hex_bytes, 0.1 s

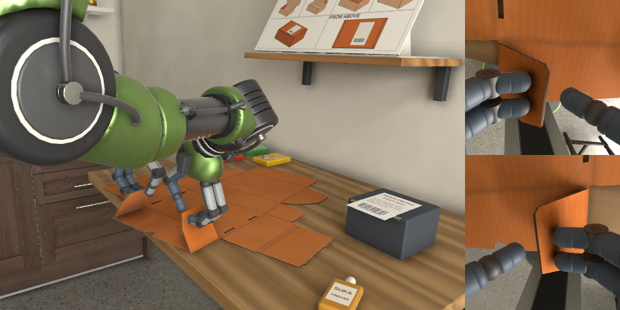R -69 291 643, -17 98 13, 76 22 -61, 22, tips 0 -23 129, 12 17 129, -12 17 129. L -173 291 737, 17 98 -13, 77 -22 -60, 23, tips 0 23 129, 12 -18 129, -12 -17 129. Base. Camera 1135, 1 26 97, 100 -3 0

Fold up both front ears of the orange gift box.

7F07F786380E80D7FDC9780080080080080080080080080081280886A7F7806805C89800800800800800800800800800800800800
